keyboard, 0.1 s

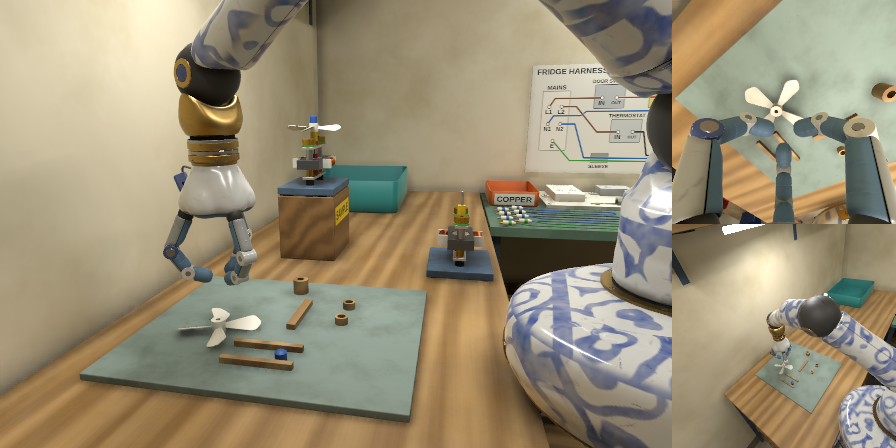R -147 214 588, 0 100 0, 98 0 22, 24, tips 0 -20 132, 17 10 133, -18 10 132. Base. Camera 290, 0 24 97, 100 1 0

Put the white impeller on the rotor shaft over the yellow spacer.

> a3 f11 s2
